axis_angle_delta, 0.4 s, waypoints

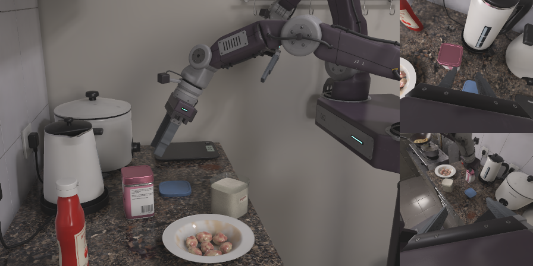R 340 -304 314, 53 52 -66, 83 -48 28, 110. L 627 -69 155, 49 4 -87, 9 -100 0, 53. Camera 654 1024 539, -12 -95 -30, -99 13 0

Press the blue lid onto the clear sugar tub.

right position: 0.2 0.0 -0.1; rotation: -0.95 0.27 -0.15 0.1
left position: -5.5 -6.1 -10.5; rotation: -0.06 0.63 -0.77 5.9; gripper: 10.9
